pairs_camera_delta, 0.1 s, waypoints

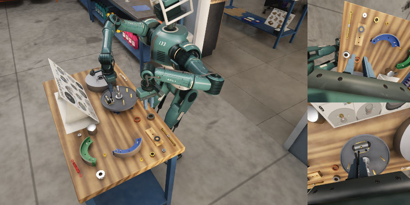R -259 -78 1285, 0 75 66, -47 -58 66, 4. L -27 18 1092, -1 74 68, -86 34 -38, 22. Base. Camera 947, 1 -75 -67

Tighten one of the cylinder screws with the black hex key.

R: position x=+0 y=+2 z=+2 rotation rx=+0.0 ry=+0.7 rz=+0.4 grip=-4 | L: position x=-1 y=+0 z=+0 rotation rx=+0.8 ry=-0.3 rz=+0.3 | base forward=-1 left=+0 turn_left=+0.0
